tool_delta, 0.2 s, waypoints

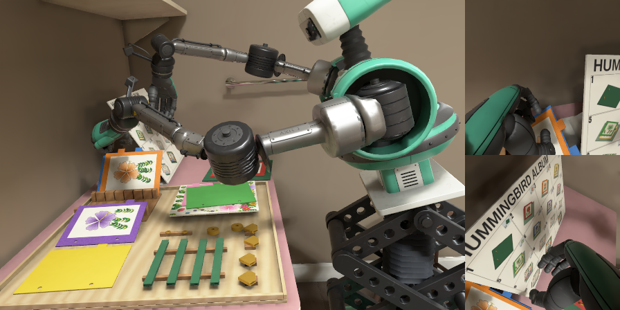R -255 183 1179, -26 92 -28, 4 30 95, 37, tips 15 21 125, 21 73 126, 4 73 125, -13 73 122, -27 75 109. L -350 240 1085, 2 70 71, 100 1 -3, 16, tips 17 -25 107, 17 -68 108, 6 -43 74, -10 -40 66, -21 -39 60. Base. Camera 385, -2 26 97, 100 7 0

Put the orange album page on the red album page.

R500501500500500500501t500500500i500500500m500500500r500500500l500500500 L507498537499498499501t500500500i500500500m500500499r500500499l500500500 B500500500
